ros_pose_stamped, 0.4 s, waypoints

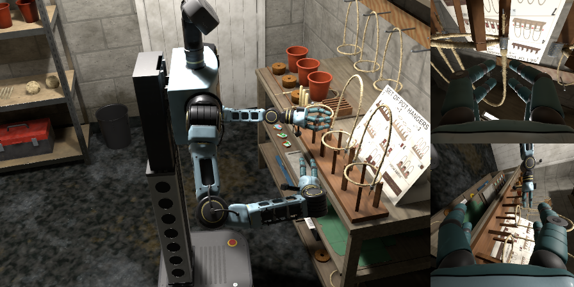R 391 -216 927, 4 92 -38, 20 37 91, 112, tips 19 -66 131, 19 66 131, -19 66 131, -19 -66 131. L 550 136 927, 96 -28 1, 28 96 -4, 21, tips 18 19 131, 19 -19 131, -19 -19 131, -19 19 131. Base. Camera 129 -1356 1931, -2 81 -59, 100 -2 -7
right_pose: {position: {x: 0.3908, y: -0.2161, z: 0.9270}, orientation: {x: -0.095, y: -0.826, z: -0.553, w: 0.041}}
right_gripper: {position: 0.1117}
right_thumb: {thumb_x: 0.0186, thumb_y: -0.0660, thumb_z: 0.1311}
right_index: {index_x: 0.0186, index_y: 0.0658, index_z: 0.1312}
right_middle: {middle_x: -0.0186, middle_y: 0.0659, middle_z: 0.1311}
right_ring: {ring_x: -0.0186, ring_y: -0.0659, ring_z: 0.1311}
left_pose: {position: {x: 0.5498, y: 0.1358, z: 0.9269}, orientation: {x: 0.087, y: 0.697, z: -0.113, w: 0.702}}
left_gripper: {position: 0.0211}
left_thumb: {thumb_x: 0.0182, thumb_y: 0.0185, thumb_z: 0.1308}
left_index: {index_x: 0.0186, index_y: -0.0188, index_z: 0.1306}
left_middle: {middle_x: -0.0186, middle_y: -0.0185, middle_z: 0.1307}
left_ring: {ring_x: -0.0186, ring_y: 0.0190, ring_z: 0.1310}
base: {forward: 0.0000, left: 0.0000, turn_left: 0.000}

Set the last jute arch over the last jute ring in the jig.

right_pose: {position: {x: 0.3908, y: -0.2167, z: 0.9269}, orientation: {x: -0.095, y: -0.827, z: -0.553, w: 0.041}}
right_thumb: {thumb_x: 0.0186, thumb_y: -0.0658, thumb_z: 0.1312}
right_index: {index_x: 0.0186, index_y: 0.0657, index_z: 0.1312}
right_middle: {middle_x: -0.0186, middle_y: 0.0657, middle_z: 0.1312}
right_ring: {ring_x: -0.0186, ring_y: -0.0657, ring_z: 0.1312}
left_pose: {position: {x: 0.5000, y: 0.1486, z: 0.9385}, orientation: {x: 0.087, y: 0.697, z: -0.113, w: 0.703}}
left_gripper: {position: 0.0213}
left_thumb: {thumb_x: 0.0182, thumb_y: 0.0182, thumb_z: 0.1307}
left_index: {index_x: 0.0186, index_y: -0.0183, index_z: 0.1305}
left_middle: {middle_x: -0.0186, middle_y: -0.0185, middle_z: 0.1306}
left_ring: {ring_x: -0.0186, ring_y: 0.0192, ring_z: 0.1310}
base: {forward: 0.0000, left: 0.0017, turn_left: 0.000}
